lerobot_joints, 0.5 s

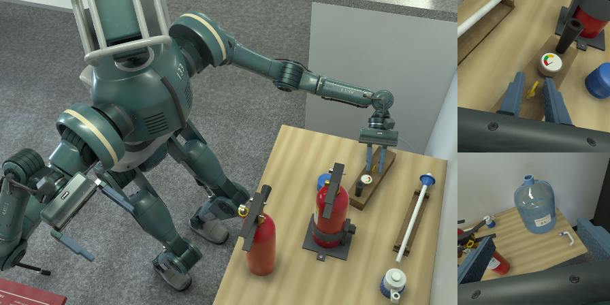R joints 0 72 66 136 90 -93 -152, 335 -381 487, 89 10 -44, 10 -99 -2, 110. L joints 41 33 -10 44 -93 81 -88, 591 343 63, 36 -74 -57, -90 -44 0, 25. Torso joints 347. Base. Camera 860 -541 1321, -43 43 -80, 78 62 -9
{"right_j1.pos": -0.4, "right_j2.pos": 71.7, "right_j3.pos": 66.2, "right_j4.pos": 135.8, "right_j5.pos": 90.3, "right_j6.pos": -93.4, "right_j7.pos": -152.2, "right_grip.pos": 100, "left_j1.pos": 40.7, "left_j2.pos": 33.4, "left_j3.pos": -9.8, "left_j4.pos": 43.8, "left_j5.pos": -93.3, "left_j6.pos": 81.0, "left_j7.pos": -88.2, "left_grip.pos": 23, "t1.pos": 347.4, "forward.pos": 0.0, "left.pos": 0.0, "turn_left.pos": 0.0}

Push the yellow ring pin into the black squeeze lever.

{"right_j1.pos": -0.4, "right_j2.pos": 71.7, "right_j3.pos": 66.2, "right_j4.pos": 135.8, "right_j5.pos": 90.3, "right_j6.pos": -93.4, "right_j7.pos": -152.2, "right_grip.pos": 100, "left_j1.pos": 40.7, "left_j2.pos": 33.4, "left_j3.pos": -9.8, "left_j4.pos": 43.8, "left_j5.pos": -93.3, "left_j6.pos": 81.0, "left_j7.pos": -88.2, "left_grip.pos": 0, "t1.pos": 347.4, "forward.pos": 0.0, "left.pos": 0.0, "turn_left.pos": 0.0}
